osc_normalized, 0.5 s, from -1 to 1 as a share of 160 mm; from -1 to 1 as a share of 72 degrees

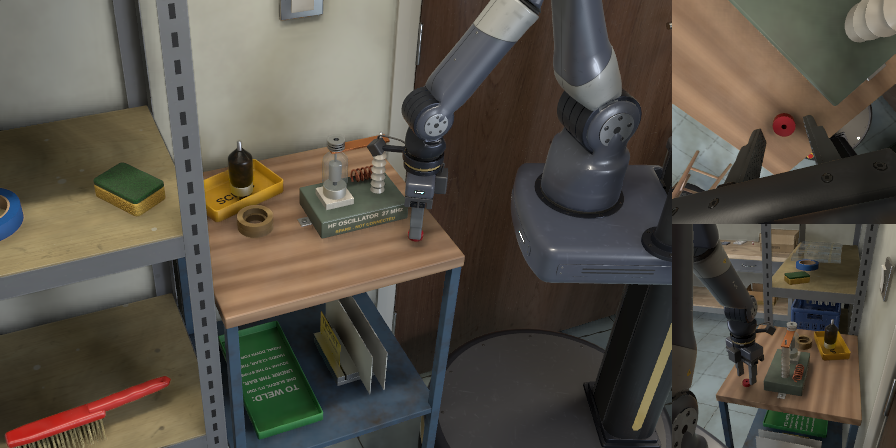R 373 100 35, 0 0 -100, -13 -99 0, 46. Base. Camera 536 1279 954, -1 -79 -62, -100 0 2

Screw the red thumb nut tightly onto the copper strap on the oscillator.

[0.002, 0.003, -0.117, 0.000, 0.000, 0.000, 0.16, 0.000, 0.000, 0.000]
